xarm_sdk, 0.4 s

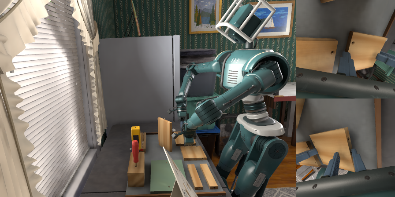R 334 -212 801, 0 37 -93, -2 -93 -37, 31. L 338 -74 775, 0 -61 -79, -2 -79 61, 0. Base. Camera 555 1122 1351, 0 -97 -23, -100 1 -4
right.set_servo_cartesian([334.3, -211.8, 800.8, -158.4, 0.5, -1.2])
right.set_gripper_position(241)
left.set_servo_cartesian([337.5, -73.6, 774.9, 142.5, -0.4, -0.8])
left.set_gripper_position(0)
base.move(0.0, 0.0, 0.0)

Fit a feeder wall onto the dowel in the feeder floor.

right.set_servo_cartesian([335.2, -187.6, 852.1, -163.9, 0.3, -1.0])
right.set_gripper_position(236)
left.set_servo_cartesian([337.0, -78.5, 772.1, 142.0, -0.4, -0.9])
base.move(-0.1, -0.1, 0.0)
